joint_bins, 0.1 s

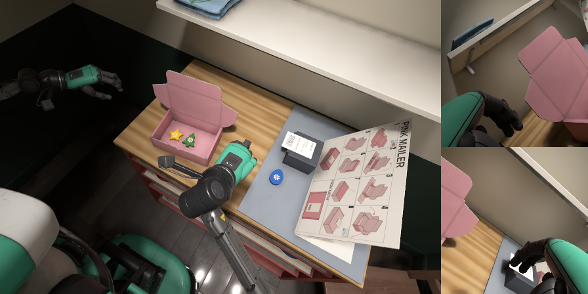R joints 106 74 -65 133 66 -86 60, 475 -232 1118, 27 -2 -96, 96 -7 28, 73, tips 15 3 124, 24 91 125, 6 91 126, -10 40 66, -21 39 59. L joints 60 86 -45 114 106 -28 -17, 553 265 1042, 43 -31 -85, -69 49 -53, 36, tips 15 -21 124, 24 -72 125, 6 -73 125, -10 -40 66, -21 -39 60. Torso joints 210. Base. Camera 226 -295 1640, 46 19 -87, 47 -88 6

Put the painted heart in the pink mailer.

131 144 136 131 137 130 120 193 128 128 128 128 128 128 128 128 128 128 128 128 128 128 128 128 128 128 128 128 128 128 97 128 128 128 128 128 128 128 128 128 128 128 128 128 128 128 128 128 128 128
